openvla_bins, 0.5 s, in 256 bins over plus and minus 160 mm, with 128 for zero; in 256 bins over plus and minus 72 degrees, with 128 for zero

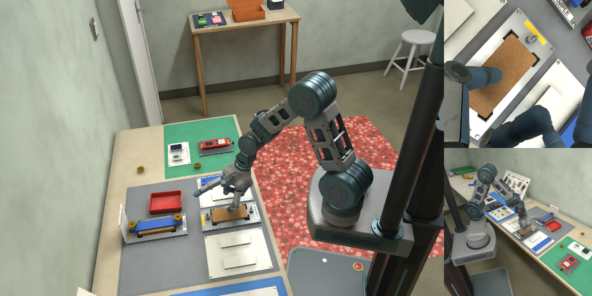R 22 184 1287, -28 78 56, -14 -61 78, 65, tips 0 -41 157, 119 0 143, 0 43 158, 23 0 98. Base. Camera 1004, -8 -78 -62

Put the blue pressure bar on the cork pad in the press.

119 72 197 128 129 126 104 128 128 128 128 128 128 128 128 128 128 128 128 128 128 128
